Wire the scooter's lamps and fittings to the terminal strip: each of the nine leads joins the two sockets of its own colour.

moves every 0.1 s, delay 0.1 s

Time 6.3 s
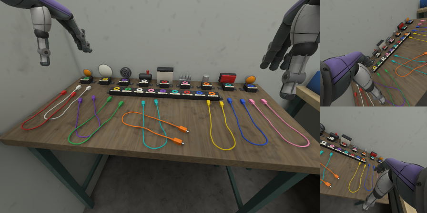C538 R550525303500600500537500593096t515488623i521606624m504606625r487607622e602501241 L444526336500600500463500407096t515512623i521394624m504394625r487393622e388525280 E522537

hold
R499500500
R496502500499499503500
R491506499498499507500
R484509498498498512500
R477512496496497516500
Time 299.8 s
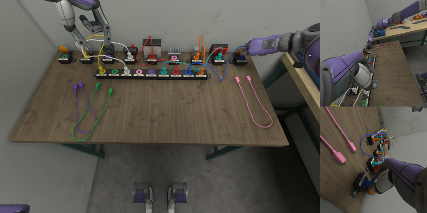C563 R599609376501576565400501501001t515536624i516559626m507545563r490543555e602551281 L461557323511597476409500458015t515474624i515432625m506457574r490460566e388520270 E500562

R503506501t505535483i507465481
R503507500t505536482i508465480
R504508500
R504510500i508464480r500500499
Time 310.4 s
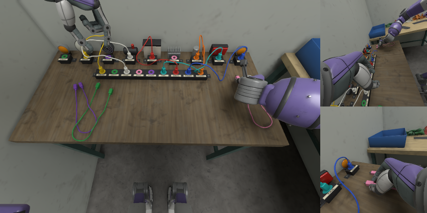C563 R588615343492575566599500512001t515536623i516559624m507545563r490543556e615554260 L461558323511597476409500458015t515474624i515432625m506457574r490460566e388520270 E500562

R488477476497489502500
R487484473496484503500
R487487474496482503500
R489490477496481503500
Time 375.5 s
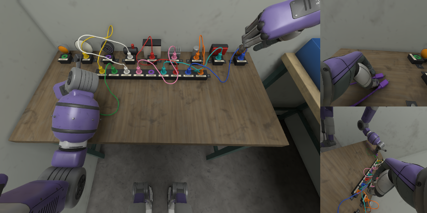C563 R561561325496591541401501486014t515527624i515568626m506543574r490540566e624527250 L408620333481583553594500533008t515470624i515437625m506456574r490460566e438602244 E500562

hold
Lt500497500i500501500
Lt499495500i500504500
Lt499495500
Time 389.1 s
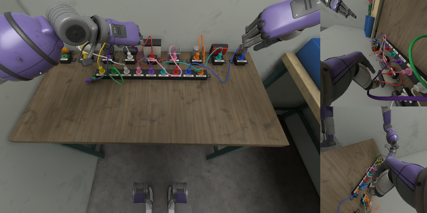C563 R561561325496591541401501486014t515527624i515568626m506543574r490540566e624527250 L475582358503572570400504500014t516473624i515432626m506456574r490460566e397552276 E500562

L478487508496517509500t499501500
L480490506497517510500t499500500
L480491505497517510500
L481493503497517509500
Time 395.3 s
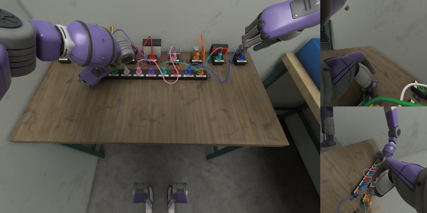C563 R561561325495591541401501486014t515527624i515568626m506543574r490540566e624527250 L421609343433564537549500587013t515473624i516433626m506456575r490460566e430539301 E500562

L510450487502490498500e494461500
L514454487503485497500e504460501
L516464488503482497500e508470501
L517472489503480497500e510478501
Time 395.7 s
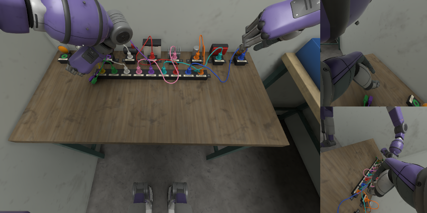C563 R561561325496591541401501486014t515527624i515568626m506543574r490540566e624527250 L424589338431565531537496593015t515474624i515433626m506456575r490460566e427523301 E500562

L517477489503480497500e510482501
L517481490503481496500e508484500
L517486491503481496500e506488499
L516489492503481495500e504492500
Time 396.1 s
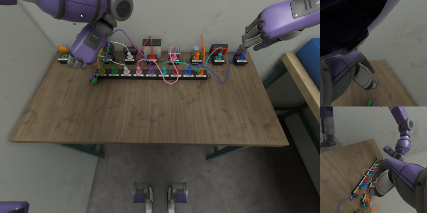C563 R561561325496591541401501486014t515527624i515568626m506543574r490540566e624527250 L431578333428568514510490599015t515474624i515433626m506456575r490460566e430515301 E500562

L515491493503481495500
L515493493503482495500
L515495493503482494500
L514497494503482493500
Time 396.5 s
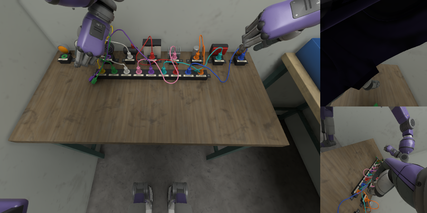C563 R561561325496591541401501486014t515527624i515568626m506543574r490540566e624527250 L439574329431572498482485597015t515474624i515433626m506456575r490460566e431512301 E500562

L513499495503482493500
L513499495503482493500
L512500495504483492500e487497495
L512501496505483491500e485496494
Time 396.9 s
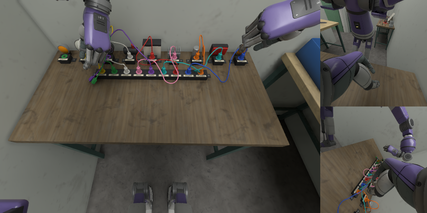C563 R561561325496591541401501486014t515527624i515568626m506543574r490540566e624527250 L445573326441579484455484588015t515474624i515433626m506456575r490460566e427513300 E500562

L511502496505484491500
L511503496505484491500
L510503496506484490500
L509503497506485490500
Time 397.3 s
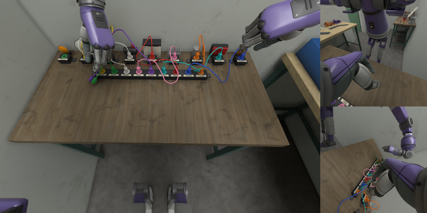C563 R561561325495591541401501486014t515527624i515568626m506543574r490540566e624527250 L451574324456587478433485573015t515474624i515433626m506456575r490460566e420512296 E500562

L508503497507485490500
L508503497508485489500e475501485
L507503497508486489500e474500482
L507502497509486490500e475502480
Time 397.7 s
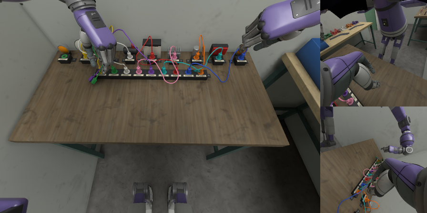C563 R561561325495591541401501486014t515527624i515568626m506543574r490540566e624527250 L455576322475595479417490554015t515474624i515433626m506456575r490460566e409513290 E500562

L507502496510486490500e475502480
L507499496510487490500
L507497496508489492500
L506498496506492494500
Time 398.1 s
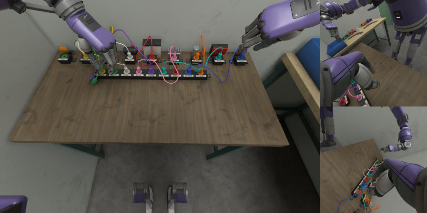C563 R561561325495591541401501486014t515527624i515568626m506543574r490540566e624527250 L459577321492599490406496535015t515474624i515433626m506456575r490460566e398513282 E500562

L503498498504496496500
L501499499
L500500500
hold
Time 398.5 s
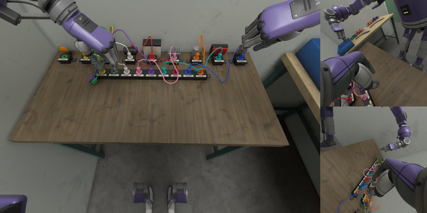C563 R561561325496591541401501486014t515527624i515568626m506543574r490540566e624527250 L461576321499600496404500528015t515474624i515433626m506456575r490460566e394514277 E500562

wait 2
L502503498500501501500
L505508494499504502500
L509513489498507502500e504508508
Re500502500 L513518484498510503500e506515509
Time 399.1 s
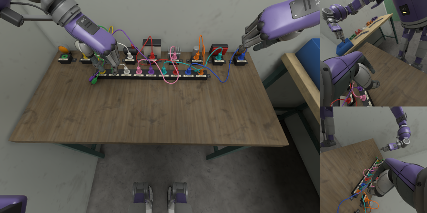C563 R561561325496591541401501486014t515527624i515568626m506543574r490540566e624527250 L462578319497600495405499530015t515474624i515433626m506456575r490460566e395515278 E500562

Re500497498 L517522479498512503500e506518511
L520525475498515503500e510522513
L522527471499517502500e511526513
L525528467499518501500e513531513
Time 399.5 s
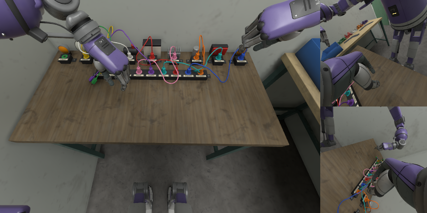C563 R561561325496591541401501486014t515527624i515568626m506543574r490540566e624527250 L468587311492599493412496547015t515474624i515433626m506456575r490460566e398522283 E500562

L527528463499519500500e515537512
L529526462500520498500e516541509
L530523461502519496500e516544505
L531520460503517493500e517547501
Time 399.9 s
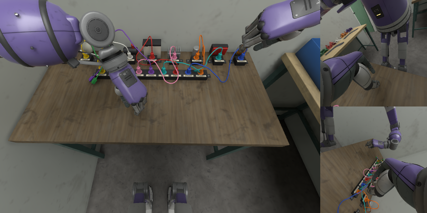C563 R561561325496591541401501486014t515527624i515568626m506543574r490540566e624527250 L480598296490599495428496570015t515474624i515433626m506456575r490460566e404537288 E500562

L532516461503515491500e517549496
L532511463504513490500e518549492
L533507464504511488500e519549487
L531503468504507488500e518547483
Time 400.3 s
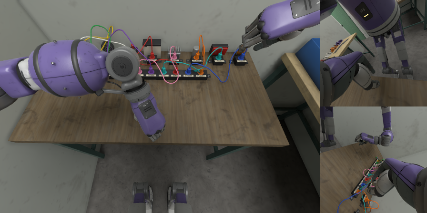C563 R561561325496591541401501486014t515527624i515568626m506543574r490540566e624527250 L494605279502600501446500584015t515474624i515433626m506456575r490460566e412558287 E500562

L529498472505504487500e517544479
L528495476505501487500e517542475
L524493481504499488500e515536474
L521492485503497489500e514532473
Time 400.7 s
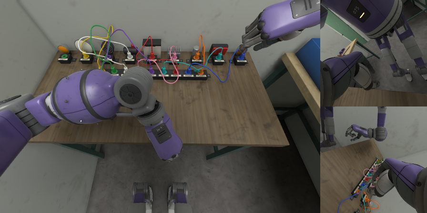C563 R561561325496591541401501486014t515527624i515568626m506543574r490540566e624527250 L507605268520598508453503588015t515474624i515433626m506456575r490460566e420577278 E500562

L516492489502495490500e512527474
L513492492502495491500e510523476
L510493494502495493500e509518480
L507494497501496495500e507512484
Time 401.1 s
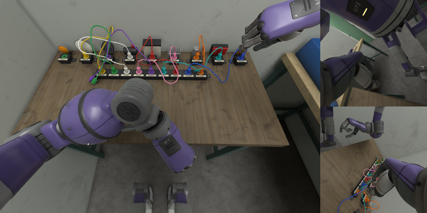C563 R561561325496591541401501486014t515527624i515568626m506543574r490540566e624527250 L515601263534593513448507585015t515474624i515433626m506456575r490460566e425589268 E500562

L504496498501497497500e505508488
L502498499501498498500e503504494
Le501502498
hold
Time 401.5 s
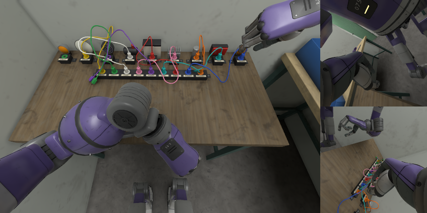C563 R561561325496591541401501486014t515527624i515568626m506543574r490540566e624527250 L518600262538591516445508583015t515474624i515433626m506456575r490460566e427593262 E500562

hold
hold
B501502504
B505505516
L499500500 B510511532
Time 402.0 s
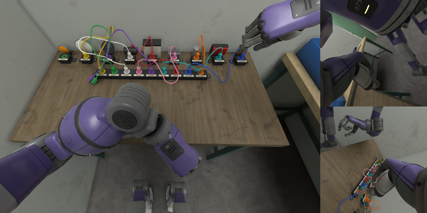C563 R561561325495591541401501486014t515527624i515568626m506543574r490540566e624527250 L518599262538591516444508583015t515474624i515433626m506456575r490460566e427593262 E500562

B515516546
B519521559
B521524567
B522525571
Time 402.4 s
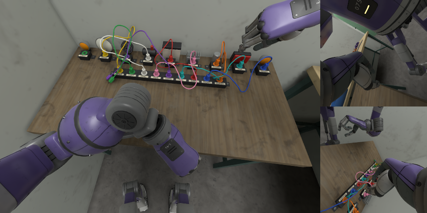C563 R561561325495591541401501486014t515527624i515568626m506543574r490540566e624527250 L518599262538591516444508583015t515474624i515433626m506456575r490460566e427593262 E500562

B521525570
B520524568
B518520558
B515517548
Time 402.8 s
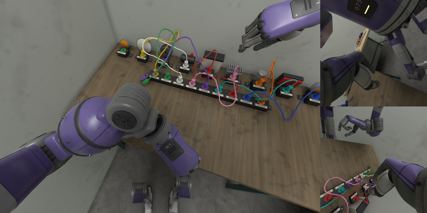C563 R561561325496591541401501486014t515527624i515568626m506543574r490540566e624527250 L518599262538591516444509583015t515474624i515433626m506456575r490460566e427593262 E500562

B511512535
B506506519
hold
hold
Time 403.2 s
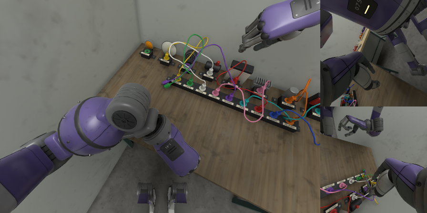C563 R561561325496591541401502486014t515527624i515568626m506543574r490540566e625527250 L518599262538591516445509583015t515474624i515433626m506456575r490460566e428593262 E500562

hold
hold
hold
hold
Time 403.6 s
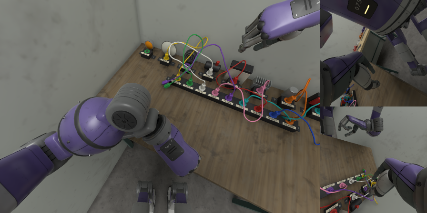C563 R561561325496591541401501486014t515527624i515568626m506543574r490540566e624527250 L518599262538591516444508583015t515474624i515433626m506456575r490460566e427593262 E500562

hold
R490501500499503500500
R479502501498506501500
R471504502497511502500
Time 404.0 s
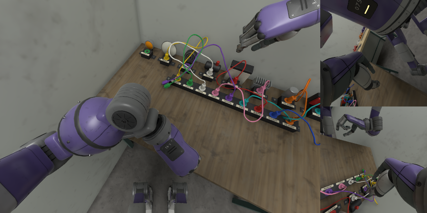C563 R558562325497591540401501489014t515527624i515568626m506543574r490540566e624527251 L518599262538591516444508583015t515474624i515433626m506456575r490460566e427593262 E500562

R468505503496515503500
R468506503495517503500
R469507502495518503500
R470508503495519503500
